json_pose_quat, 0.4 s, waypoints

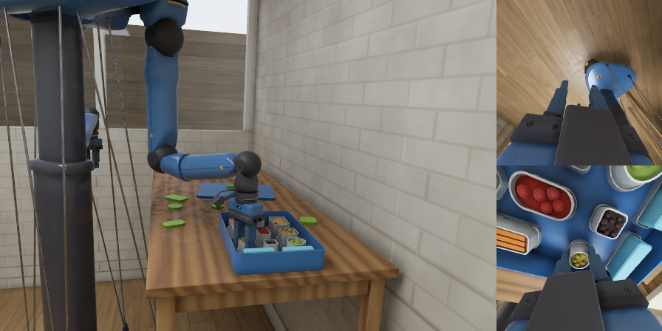R 40 -526 35, 0 0 -100, -38 -93 0, 34. L 329 399 108, 0 0 -100, 0 -100 0, 42. Base. Camera -833 -949 434, 89 43 -18, 44 -90 4
{"right": {"position": [0.040, -0.526, 0.035], "rotation": [0.000, 0.981, -0.192, 0.001], "gripper": 0.034}, "left": {"position": [0.329, 0.399, 0.108], "rotation": [0.000, 1.000, -0.001, -0.002], "gripper": 0.042}, "base": [0.000, 0.000, 0.000]}

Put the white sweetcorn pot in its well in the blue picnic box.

{"right": {"position": [0.040, -0.526, 0.033], "rotation": [0.000, 0.981, -0.193, 0.000], "gripper": 0.049}, "left": {"position": [0.330, 0.400, 0.107]}, "base": [0.000, 0.000, 0.001]}
